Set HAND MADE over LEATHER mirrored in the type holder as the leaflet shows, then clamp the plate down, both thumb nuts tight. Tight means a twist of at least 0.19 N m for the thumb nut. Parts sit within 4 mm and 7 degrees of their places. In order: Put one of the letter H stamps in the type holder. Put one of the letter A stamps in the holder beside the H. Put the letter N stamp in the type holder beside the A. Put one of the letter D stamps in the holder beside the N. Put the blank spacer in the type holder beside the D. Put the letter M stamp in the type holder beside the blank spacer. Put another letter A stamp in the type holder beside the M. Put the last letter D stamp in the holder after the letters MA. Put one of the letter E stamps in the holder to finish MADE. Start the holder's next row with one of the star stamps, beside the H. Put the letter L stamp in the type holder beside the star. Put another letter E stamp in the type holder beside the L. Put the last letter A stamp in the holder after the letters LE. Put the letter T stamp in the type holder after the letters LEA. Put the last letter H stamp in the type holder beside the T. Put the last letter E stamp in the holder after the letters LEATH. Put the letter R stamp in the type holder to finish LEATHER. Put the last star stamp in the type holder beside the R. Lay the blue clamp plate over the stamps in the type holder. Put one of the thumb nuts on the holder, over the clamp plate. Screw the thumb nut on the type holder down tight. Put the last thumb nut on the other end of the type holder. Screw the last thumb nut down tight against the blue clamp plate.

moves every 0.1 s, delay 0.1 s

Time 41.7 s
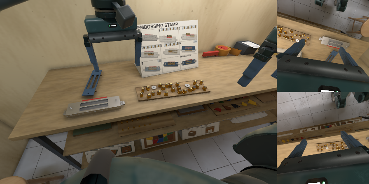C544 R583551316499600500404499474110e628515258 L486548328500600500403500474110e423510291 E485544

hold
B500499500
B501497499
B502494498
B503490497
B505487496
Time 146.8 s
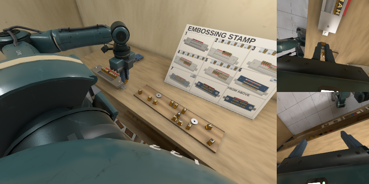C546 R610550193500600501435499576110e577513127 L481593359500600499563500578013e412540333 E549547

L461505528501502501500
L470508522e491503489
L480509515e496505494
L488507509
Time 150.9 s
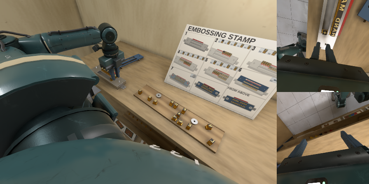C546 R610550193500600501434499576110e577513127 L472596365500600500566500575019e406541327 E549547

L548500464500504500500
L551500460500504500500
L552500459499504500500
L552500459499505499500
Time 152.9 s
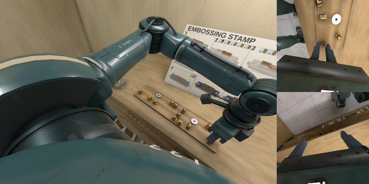C546 R610550193500600501434499576110e577513127 L564600289500600500584500554019e510534342 E549547

hold
hold
L500503500
L500507500500501501500
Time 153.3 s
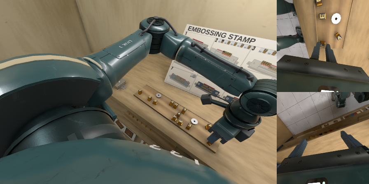C546 R610550193500600501435499576110e577513127 L564600289500600500584500554019e510535342 E549547

L500509500
L500510500500500500500
L500509500
L500506500
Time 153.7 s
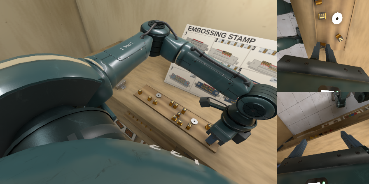C546 R610550193500600501434499576110e577513127 L564604289500600500585500553019e511536341 E549547

hold
L500501500
L500500500500500500481
hold
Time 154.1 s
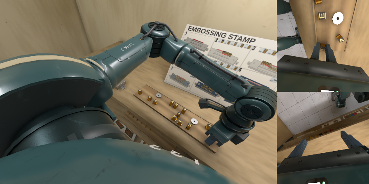C546 R610550193500600501434499576110e577513127 L564605289500600500585500553018e511537341 E549547

hold
hold
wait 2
L500495500
L500489500
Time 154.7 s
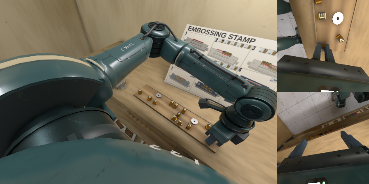C546 R610550193500600501435499576110e577513127 L564605289500600500585500553013e511537341 E549547

L500482500
L499478500
L496478503e494485503
L491481508500499500500
